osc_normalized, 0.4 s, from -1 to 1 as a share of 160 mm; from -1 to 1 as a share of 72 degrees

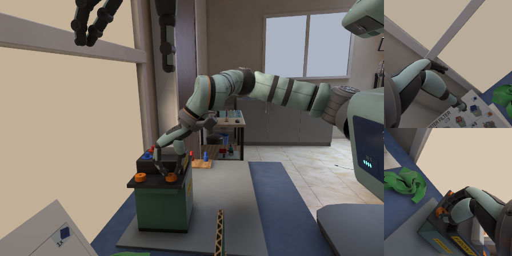R 560 -1 197, -2 0 -100, 99 10 -2, 14, tips 13 26 105, 20 52 105, 6 52 104. L 537 240 445, 34 0 -94, -94 0 -34, 81, tips 13 10 103, 18 -89 104, 3 -90 105. Base. Camera 426 501 413, 15 -96 -22, -99 -15 -4

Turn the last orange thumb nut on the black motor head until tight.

[0.002, 0.007, 0.024, -0.007, -0.002, -0.511, 0.65, 0.000, 0.000, 0.000, 0.000, 0.000, 0.000, 0.001, 0.005, 0.007, -0.001, 0.006, -0.001, 0.000, 0.000, 0.000, -1.00, 0.000, 0.000, 0.000, 0.000, 0.000, 0.000, 0.000, 0.000, 0.000, 0.000, 0.000, 0.000]
